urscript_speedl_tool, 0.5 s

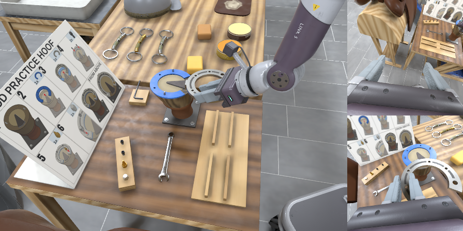R 49 514 543, -72 58 38, 46 -1 89, 23. L 390 401 158, -74 67 7, 9 0 100, 94. Base. Camera 699, -4 74 67, 100 5 0

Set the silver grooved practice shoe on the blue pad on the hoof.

speedl(in_tool([0.130, 0.006, 0.160, -0.01, -0.02, 0.01]), a=5) # right
rq_move(255) # right
speedl(in_tool([0.001, 0.001, 0.000, 0.00, 0.00, 0.00]), a=5) # left
rq_move(0) # left
set_base([0.000, 0.000, 0.000])
